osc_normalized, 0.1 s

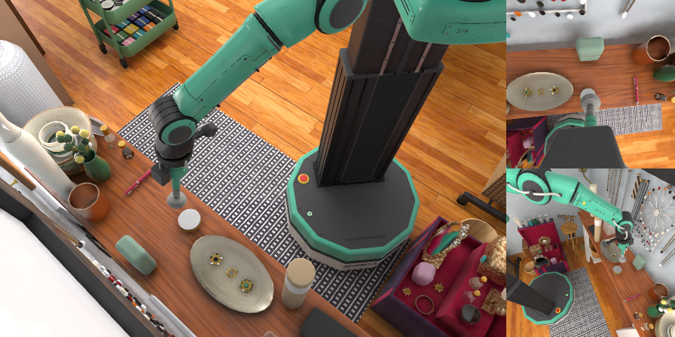R 288 -608 144, 7 -17 -98, -71 -70 7, 40. Camera 662 -446 918, -49 2 -87, 9 100 -3

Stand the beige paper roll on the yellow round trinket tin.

[0.001, -0.001, 0.036, 0.000, 0.000, 0.000, -1.00]
